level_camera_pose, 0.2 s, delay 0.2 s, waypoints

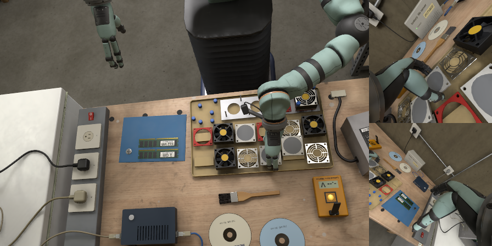R -291 655 497, 0 100 0, -3 0 -100, 81, tips 13 -10 103, 18 89 104, 3 90 105. L 55 998 306, 0 100 -1, 1 1 100, 58, tips 13 -4 104, 18 -73 105, 3 -75 106. Camera 1900, -18 90 39, 98 20 0
R427664374500600500497500400081t500500500i500500500m500500500 L514749327500600499501501600058t500500500i500500500m500500500

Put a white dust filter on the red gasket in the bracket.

L516738333500600499500501600043t500497500i500503500m500502499
